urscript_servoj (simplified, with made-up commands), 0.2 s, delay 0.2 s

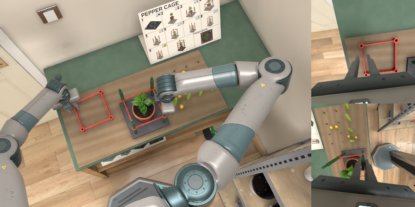R joints 77 74 -97 136 -107 79 -1, 392 -365 251, 0 0 -100, -91 42 0, 14. L joints 74 0 -114 52 91 -61 47, 675 -22 72, 0 0 -100, -16 -99 0, 30. Torso joints 909. Base. Camera 114 -140 1428, 26 -16 -95, -54 -84 0
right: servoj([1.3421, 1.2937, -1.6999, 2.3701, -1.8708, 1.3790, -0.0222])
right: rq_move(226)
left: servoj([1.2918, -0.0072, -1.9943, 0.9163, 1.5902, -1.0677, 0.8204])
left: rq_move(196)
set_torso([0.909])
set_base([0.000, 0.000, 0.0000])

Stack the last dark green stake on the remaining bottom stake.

right: servoj([1.3020, 1.2845, -1.7154, 2.3525, -1.9181, 1.3469, -0.0189])
right: rq_move(254)
set_base([0.000, 0.000, -0.0003])
